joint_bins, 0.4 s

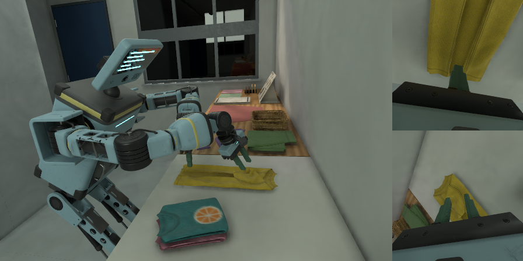R joints 121 24 -86 74 -102 67 -93, 697 -93 129, 42 23 -88, -48 -76 -43, 31. L joints 127 18 -100 105 -87 80 -94, 445 24 59, 0 0 -100, -1 -100 0, 0. Torso joints 356. Base. Camera 724 -956 556, -22 92 -31, 97 21 -7

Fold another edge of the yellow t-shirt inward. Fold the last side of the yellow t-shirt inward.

128 128 128 128 128 128 128 72 122 127 124 126 122 124 128 1 128 128 128 128
